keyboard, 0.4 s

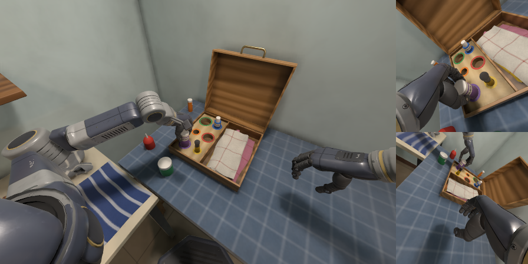R 301 369 169, 0 100 0, -69 0 72, 41, tips 15 19 124, 21 75 125, 4 75 125, -13 75 122, -27 78 109. L -58 437 405, 0 100 0, -53 0 -85, 33, tips 15 -21 124, 21 -69 126, 4 -69 125, -13 -63 121, -28 -65 110. Base. Head 11 46. Camera 532, 0 72 70, 100 0 0

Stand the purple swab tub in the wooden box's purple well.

L> a1 f9 w1 x15 thumb -1 1 0 middle 0 1 -1
